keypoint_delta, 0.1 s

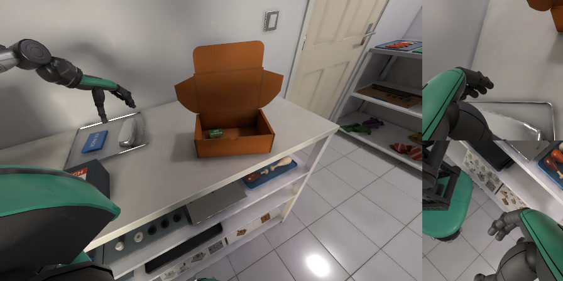R 395 378 -2, 7 88 -47, -67 39 64, 60, tips 15 9 124, 24 85 125, 6 85 125, -9 41 66, -22 39 59. L -334 239 456, -1 100 2, -53 1 -85, 90, tips 15 6 125, 21 -100 125, 4 -99 126, -13 -100 122, -27 -98 105. Base. Head 32 33. Camera 1274, -5 65 76, 100 8 0

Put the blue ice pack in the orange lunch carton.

R500500500503499497497502502t500500500i500501500m500500501r500500500l500500500 L476501508520499493484500501t500499500i500500500m500500500r500500500l500499499 B500500500 E499501
